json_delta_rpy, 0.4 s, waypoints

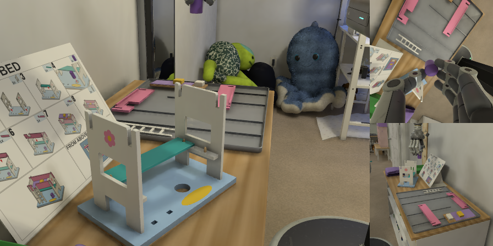R 547 85 383, -3 -12 -99, -89 -45 9, 23, tips 0 -24 176, 30 16 178, 0 23 178, -30 19 178. Base. Camera 415 999 429, 16 -91 -39, -98 -18 1

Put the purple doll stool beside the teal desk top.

{"arm": {"position": {"x": -17.5, "y": 148.2, "z": -19.4}, "rotation": {"roll": 0.2, "pitch": 0.2, "yaw": 9.3}, "grip": 0.05, "thumb": {"thumb_x": 0.0, "thumb_y": 7.7, "thumb_z": -2.5}, "index": {"index_x": 0.0, "index_y": -9.4, "index_z": -3.3}, "middle": {"middle_x": 0.0, "middle_y": -0.2, "middle_z": 0.0}, "ring": {"ring_x": 0.0, "ring_y": -0.3, "ring_z": -0.1}}}
